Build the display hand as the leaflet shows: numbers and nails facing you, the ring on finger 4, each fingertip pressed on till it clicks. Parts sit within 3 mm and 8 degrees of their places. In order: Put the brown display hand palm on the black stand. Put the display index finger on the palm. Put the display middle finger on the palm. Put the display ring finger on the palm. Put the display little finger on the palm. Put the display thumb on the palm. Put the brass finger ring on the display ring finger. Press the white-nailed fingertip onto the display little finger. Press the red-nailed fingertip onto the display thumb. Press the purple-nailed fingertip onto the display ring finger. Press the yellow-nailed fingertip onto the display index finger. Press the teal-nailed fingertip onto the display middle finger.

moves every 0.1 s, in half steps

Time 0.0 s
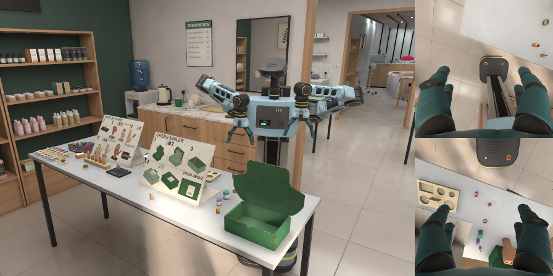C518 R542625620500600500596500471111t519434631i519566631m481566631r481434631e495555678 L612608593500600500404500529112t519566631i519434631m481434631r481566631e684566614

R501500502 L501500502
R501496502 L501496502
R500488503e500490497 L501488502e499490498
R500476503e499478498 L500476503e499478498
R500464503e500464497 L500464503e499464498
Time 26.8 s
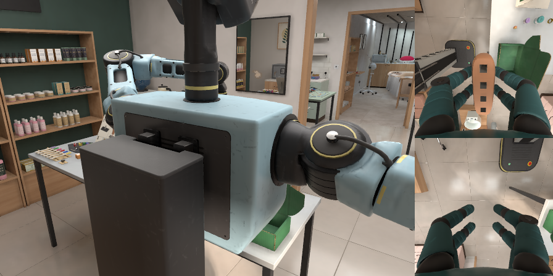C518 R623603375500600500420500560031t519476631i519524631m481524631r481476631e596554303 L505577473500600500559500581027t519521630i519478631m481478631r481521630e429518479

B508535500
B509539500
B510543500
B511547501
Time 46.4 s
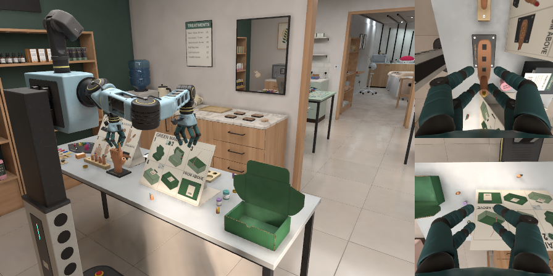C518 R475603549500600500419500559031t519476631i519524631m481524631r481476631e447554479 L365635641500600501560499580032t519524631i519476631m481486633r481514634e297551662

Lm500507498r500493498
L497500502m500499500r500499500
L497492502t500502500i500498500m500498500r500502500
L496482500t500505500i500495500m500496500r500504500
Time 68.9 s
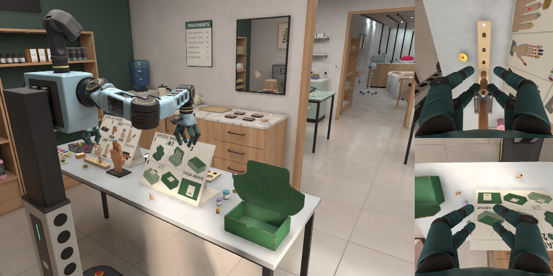C518 R475603550500600500419500559031t519476631i519524631m481524631r481476631e447554479 L318643676500600501559499581032t519524631i519476631m481486634r481514633e258549648

L614432414
L611432413
L607434415
L601438419
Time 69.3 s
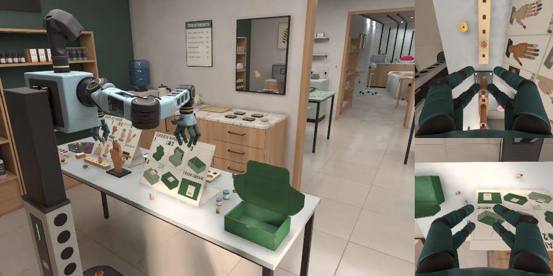C518 R475603550500600500419500559031t519476631i519524631m481524631r481476631e447554479 L337631662500600501559499581032t519524631i519476631m481486634r481514633e267547654

L585458431e576488536
L564480447
L537504468
L515520486
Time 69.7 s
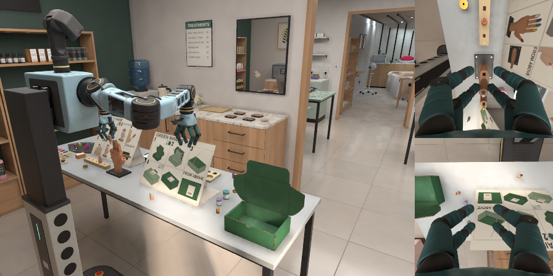C518 R475603550500600500419500559031t519476631i519524631m481524631r481476631e447554479 L350626652500600501559500581032t519524631i519476631m481486634r481514633e278546659

L502522496
L497518499
L497510499
L497506499
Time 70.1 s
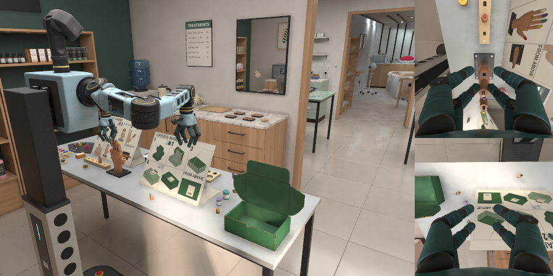C518 R475603550500600500419500559031t519476631i519524631m481524631r481476631e447554479 L351630652500600500559500581032t519524631i519476631m481486634r481514633e280547659

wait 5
L499500498
hold
hold
hold
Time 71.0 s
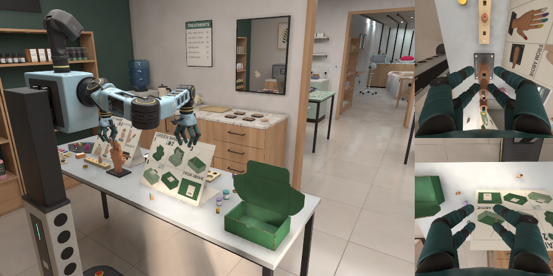C518 R475603550500600500419500559031t519476631i519524631m481524631r481476631e447554479 L351630652500600500559500581032t519524631i519476631m481486634r481514633e280547659

L500508500498502501500
L500516500
L500518500499502503500
L500516500499502503500
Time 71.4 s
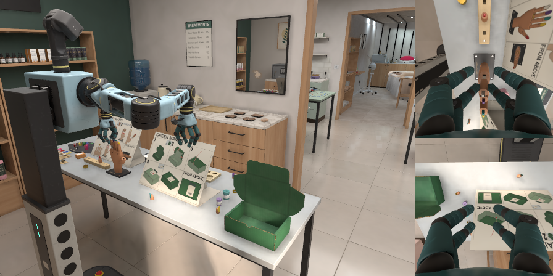C518 R475603550500600500419500559031t519476631i519524631m481524631r481476631e447554479 L351632652499600499560501580032t519524631i519476631m481486634r481514633e281548660

L499514498
L499512498
L497508499
hold
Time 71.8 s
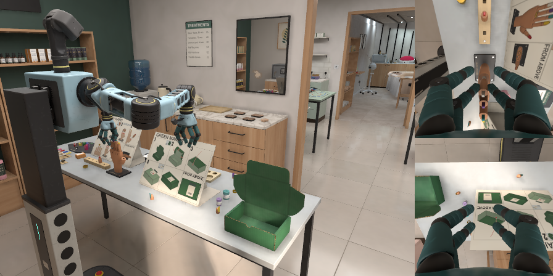C518 R475603550500600500419500559031t519476631i519524631m481524631r481476631e447554479 L351635652498600499561502579032t519524631i519476631m481486634r481514633e282549660

hold
hold
L497510499
L497518499
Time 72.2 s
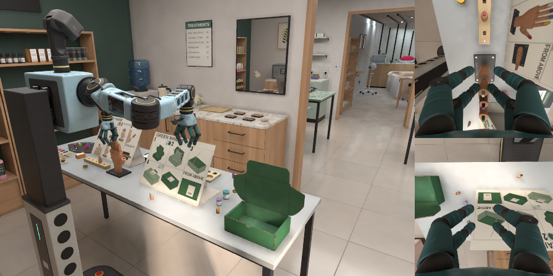C518 R475603550500600500419500559031t519476631i519524631m481524631r481476631e447554479 L351635652498600499561502580032t519524631i519476631m481486634r481514633e282549660

L499520498
L499516498
hold
L497504499
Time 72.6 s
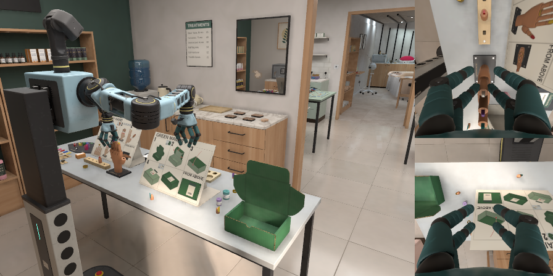C518 R475603550500600500419500559031t519476631i519524631m481524631r481476631e447554479 L351638652498600499561502580032t519524631i519476631m481486634r481514633e283550660

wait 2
Lm500510497r500490497
L497500499m500503499r500497499
L497494499t500501500i500499500m500499500r500501500
L497484499t500504500i500496500m500497500r500503500
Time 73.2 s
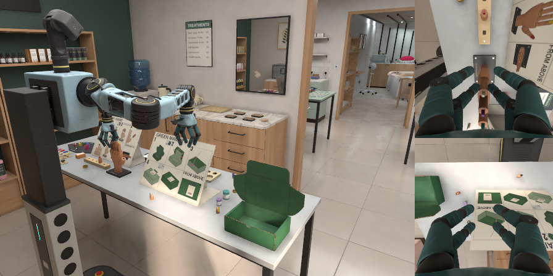C518 R475603550500600500419500559031t519476631i519524631m481524631r481476631e447554479 L351638652499600499561502579032t519524631i519476631m481485634r481515634e283550660

L497462499t500505500i500495500m500495499r500504499
L492446502t500501500i500499500
L471458518t500497500i500503500m500492499r500509499
L447490535500498500500t500496500m500492498r500508498
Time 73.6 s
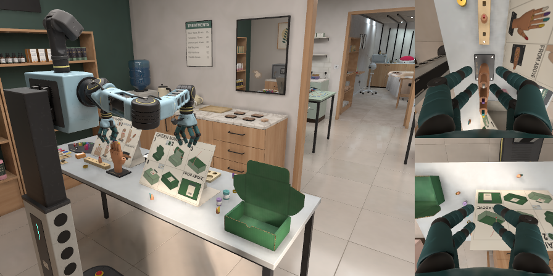C518 R475603550500600500419500559031t519476631i519524631m481524631r481476631e447554479 L350631653499600499561501580037t519527631i519473631m481479633r481520633e279548659

L425538553m500495498
L413578561502498499500m500499499r500502499e449512478
L409602563
L409608563r500499500
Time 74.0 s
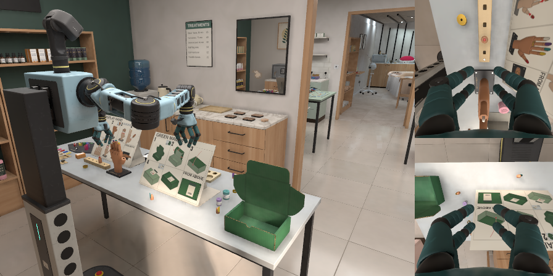C518 R475603550500600500419500559031t519476631i519524631m481524631r481476631e447554479 L337641663499600499560501580032t519524631i519476631m481475632r481525631e270550655

L415604560502498499500
L423598554m500500499
L443586537
L463574523
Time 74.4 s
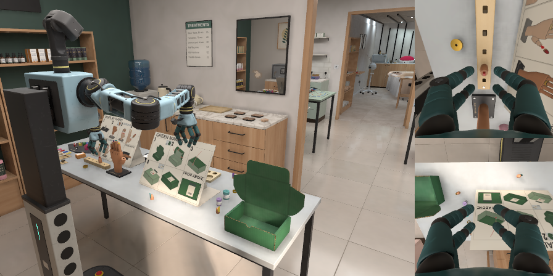C518 R475603550500600500419500559031t519476631i519524631m481524631r481476631e447554479 L323659672499600499559501581032t519524631i519476631m481476631r481524631e268554654

L483558510
L495544503
L499528498
L499518498502500499500
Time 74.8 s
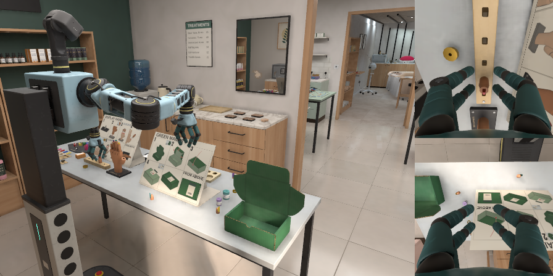C518 R475603550500600500419500559031t519476631i519524631m481524631r481476631e447554479 L321668674499600499559501581032t519524631i519476631m481476631r481524631e272558655

L499510498
hold
L499502498
hold
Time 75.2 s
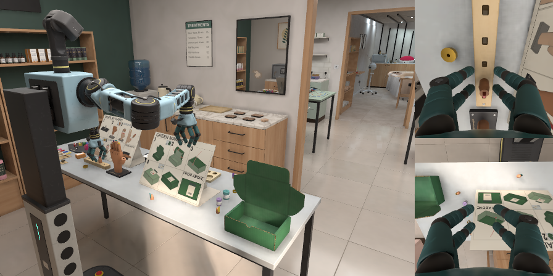C518 R475603550500600500419500559031t519476631i519524631m481524631r481476631e447554479 L321669674500600500559500581032t519524631i519476631m481476631r481524631e272558655

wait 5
Lm500508502r500491501
hold
Lm500509501r500490500
Lm500512499r500489499
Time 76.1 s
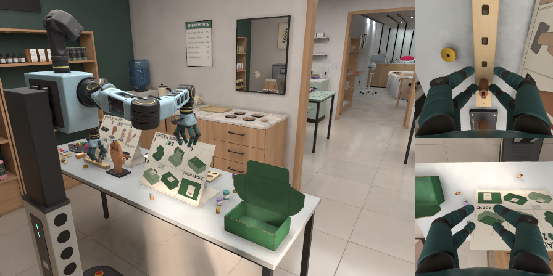C518 R475603550500600500419500559031t519476631i519524631m481524631r481476631e447554479 L321669674500600500559500581032t519524631i519476631m481482633r481517632e272558655

Lm500513498r500488498
Lm500514497r500487498
Lr500486496
Lr500486496
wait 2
L499482498
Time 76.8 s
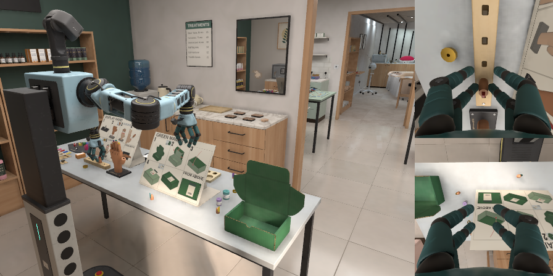C518 R475603550500600500419500559031t519476631i519524631m481524631r481476631e447554479 L321669674500600500559500581032t519524631i519476631m481483634r481516634e272558655

L499462498
L500436500e475466494
L499420498e467466488
L507400493501500502500e462464484
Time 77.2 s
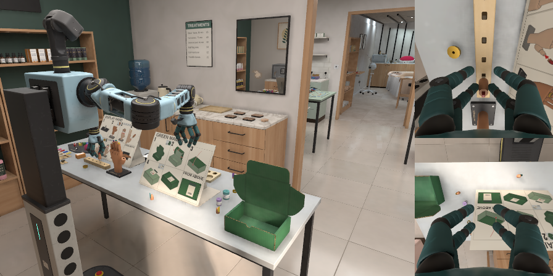C518 R475603550500600500419500559031t519476631i519524631m481524631r481476631e447554479 L322660674500600500559500581032t519524631i519476631m481483634r481516634e268554653

L515386486503500505500e463468483
L530368477506500510500e480468491
L541358468509500515500
L550352460512500519500
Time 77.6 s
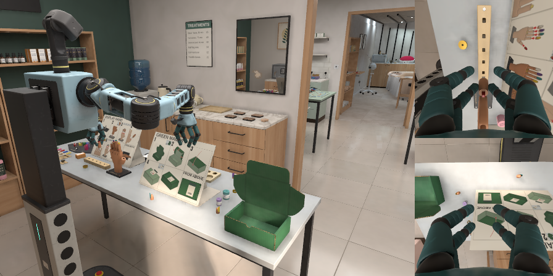C518 R475603550500600500419500559031t519476631i519524631m481524631r481476631e447554479 L326638671496600504559499581032t519524631i519476631m481483634r481515634e263548651

L555354456512500519500
L566364447513500520500
L579378437513500520500e597456546
L599408425514500522500
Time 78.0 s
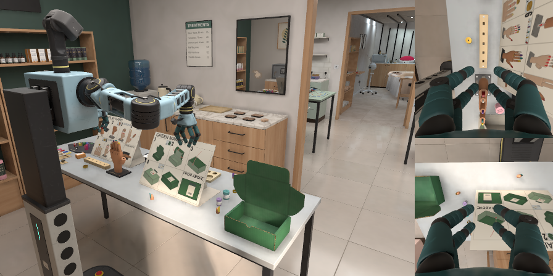C518 R475603550500600500419500559031t519476631i519524631m481524631r481476631e447554479 L337614662485598512559499581032t519524631i519476631m481483634r481515634e271542656

L614440414513500520500
L626470404513500520500
L630488399512500519500
L631498396512500519500e708496483
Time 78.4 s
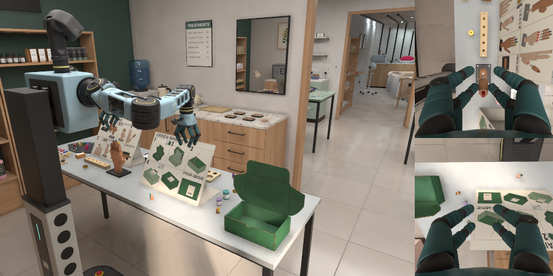C518 R475603550500600500419500559031t519476631i519524631m481524631r481476631e447554479 L357607648472594520559500581032t519524631i519476631m481483634r481515634e303538662

L627506398512500516500
L616536405513502518500e687516434
L598572419513502518500e666528419
L564610447515502517500e631546422
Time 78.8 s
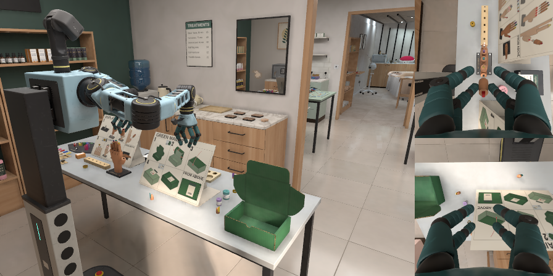C518 R475603549500600500419500559031t519476631i519524631m481524631r481476631e447554479 L378612632461588527559501581032t519524631i519476631m481483634r481515634e336540653

L533630473514500515500
L505622492511500510500
L492600502506500506500
L484572508
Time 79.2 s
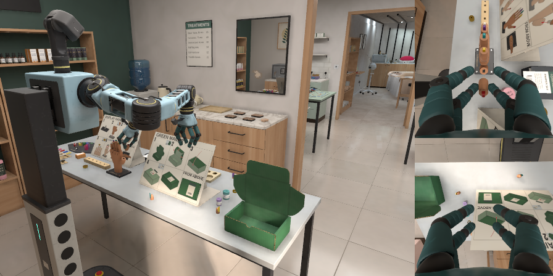C518 R475603550500600500419500559031t519476631i519524631m481524631r481476631e447554479 L382632629453582533559501581032t519524631i519476631m481483634r481515634e348551643

L483550510502502499500
L484530508
L488518507
L490510504
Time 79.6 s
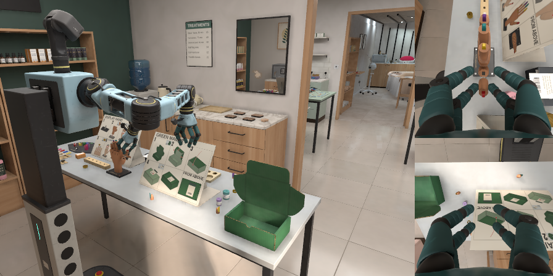C518 R475603550500600500419500559031t519476631i519524631m481524631r481476631e447554479 L380639630454582534559500581032t519524631i519476631m481483634r481515634e348554643

L494506501
L496502500
hold
hold
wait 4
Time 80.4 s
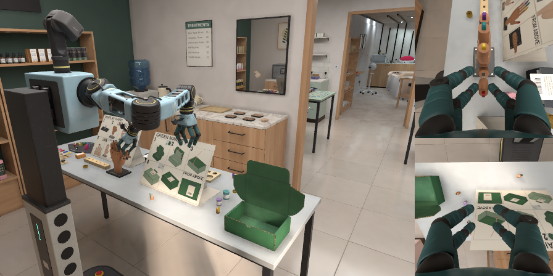C518 R475603550500600500419500559031t519476631i519524631m481524631r481476631e447554479 L379640631454582534559500580032t519524631i519476631m481483634r481515634e347555643

L492506502
L487510506
L485514507502502499500
L488512507
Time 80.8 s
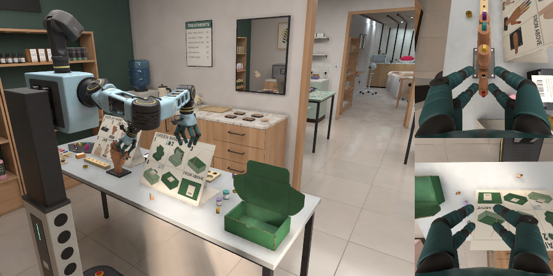C518 R475603550500600500419500559031t519476631i519524631m481524631r481476631e447554479 L378642632454582535560500580032t519524631i519476631m481483634r481515634e347555644

L490512506
L490510504
L492506502
hold
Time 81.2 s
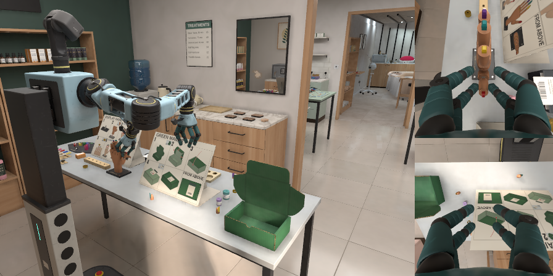C518 R475603550500600500419500559031t519476631i519524631m481524631r481476631e447554479 L377643632454582535560499580032t519524631i519476631m481483634r481515634e346556644

hold
L497500499
hold
hold
L492506502
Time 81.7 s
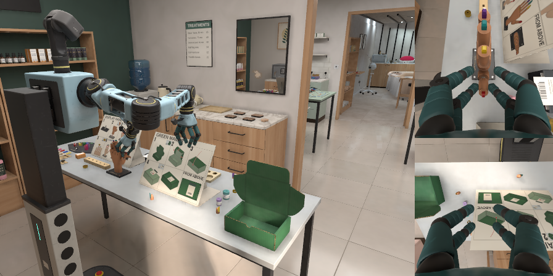C518 R475603550500600500419500559031t519476631i519524631m481524631r481476631e447554479 L377643633454582535560499580032t519524631i519476631m481483634r481515634e346556644

L490514506
L488516507
L490514506
L492508502500500500500
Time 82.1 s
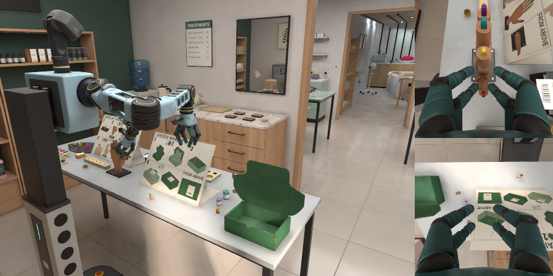C518 R475603550500600500419500559031t519476631i519524631m481524631r481476631e447554479 L375646634454582535560499580032t519524631i519476631m481483634r481515634e345557645

hold
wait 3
L496500500m500507498r500493498
L497498499m500501500r500501500
L499496498t500502500i500498500m500498500r500502500
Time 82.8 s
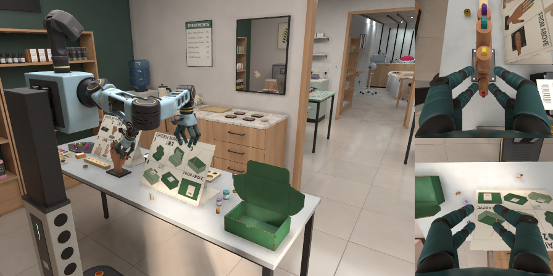C518 R475603550500600500419500559031t519476631i519524631m481524631r481476631e447554479 L375646634454582535560499580032t519524631i519476631m481483634r481516634e345557645

L502490496t500505500i500495500m500496499r500504499
L510476489t500503500i500497500m500496499r500504499
L517462482t500498500i500501500m500495499r500505499
L521456480i500503500m500492498r500508498
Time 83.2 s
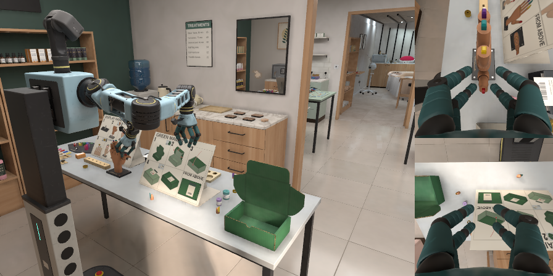C518 R475603550500600500419500559031t519476631i519524631m481524631r481476631e447554479 L377643632454582535560499580038t519527631i519473631m481478633r481521633e346556644

L518462484m500495498r500505498
L511476491m500498498r500502498
Lm500501499
hold
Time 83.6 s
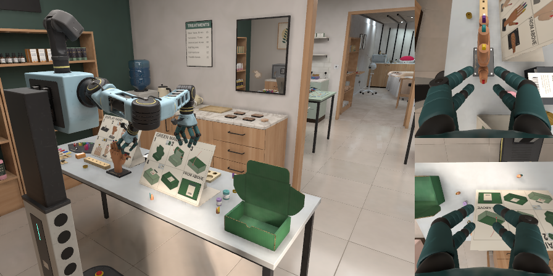C518 R475603549500600500419500559031t519476631i519524631m481524631r481476631e447554479 L380638630454582535560499580032t519524631i519476631m481474631r481525631e348554643

Lm500501500r500499500
Lm500501500
hold
Lt500506502i500494502m500495502r500506502
Lt500520503i500481503m500481503r500520503
Lt500530502i500467502m500467502r500533502
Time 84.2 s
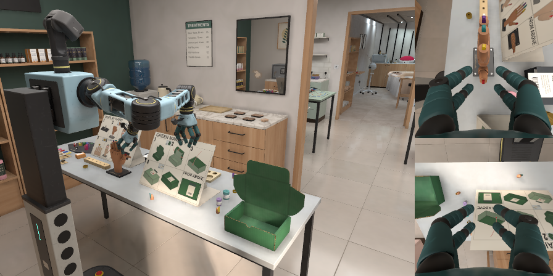C518 R475603550500600500419500559031t519476631i519524631m481524631r481476631e447554479 L380638630454582535560499580046t519532633i519469633m481469633r481531633e348554643

L497498499t500533498i500465498m500465498r500535498
Lt500523497
Li500487497r500513497
hold
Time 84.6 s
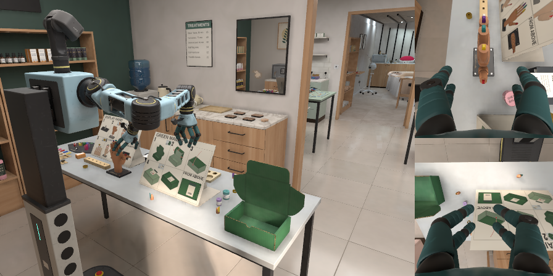C518 R475603550500600500419500559031t519476631i519524631m481524631r481476631e447554479 L380638630454582535560499580112t519565632i519436632m481436632r481564632e348554643

hold
L498492497494508499500t500494500i500505500m500505500r500495500
L501484494488518500500t500488500i500511500m500511500r500489500
L505476492484524501500i500511500m500511500r500489500
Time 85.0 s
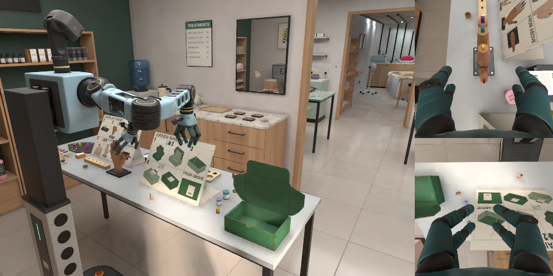C518 R475603550500600500419500559031t519476631i519524631m481524631r481476631e447554479 L380637630456583535563501577104t519559632i519440632m481440632r481560632e347553644

L505472490481528500500t500490499i500510499m500510499r500490499
L507466489476536499500t500490499i500510499m500510499r500490499
L510460487473544498500t500489496i500510498m500510498r500489498
L512454485468550498500t500487488i500512491m500511491r500488491
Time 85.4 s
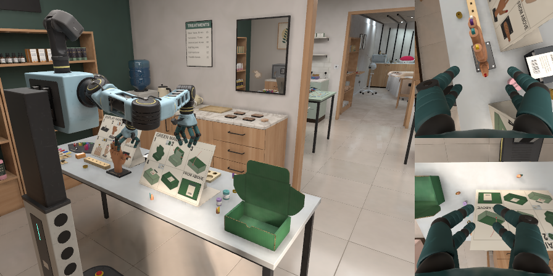C518 R475603550500600500419500559031t519476631i519524631m481524631r481476631e447554479 L382631628463587532578510562077t519545630i519453631m481453631r481547631e345548647

L511454484468552498500t500483482i500515485m500515485r500485485
L511452484468554498500t500486485i500516483m500516483r500485483
L513450483469556496500t500490490i500512487m500512487r500488487
L513450483469558496500t500497496i500508491m500508491r500492491
